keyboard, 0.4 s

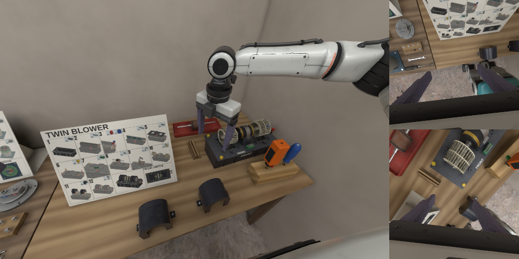R 67 345 337, 1 100 1, 71 0 -71, 104. L -375 174 88, 0 100 0, 97 0 25, 128. Base. Camera 562, 0 67 74, 100 0 0

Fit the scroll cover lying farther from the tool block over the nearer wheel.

R> a51 f19 s53 q16 z3
